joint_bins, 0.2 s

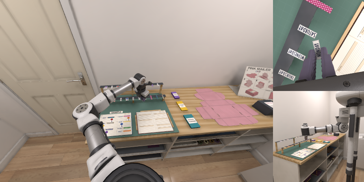R joints -41 85 84 96 96 84 -5, 803 -99 947, 14 -16 -98, -75 -66 0, 11. Torso joints 679. Base. Camera 256 -6 1482, 78 -5 -63, -7 -100 0

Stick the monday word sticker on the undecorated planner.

108 120 136 153 127 125 172 21 127 128 128 128
